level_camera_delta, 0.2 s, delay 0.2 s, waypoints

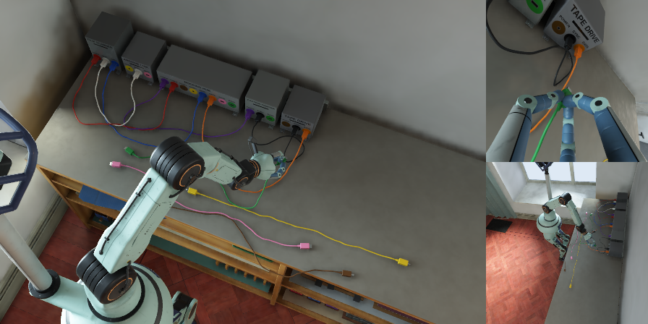R 131 1605 777, 62 62 49, 78 -38 -50, 5, tips 0 -14 146, 1 1 140, -12 10 147. Base. Camera 2512, 0 90 43, 100 0 0

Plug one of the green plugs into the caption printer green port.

R463499568502466498518t500527482i481488483m534477470 B500500500
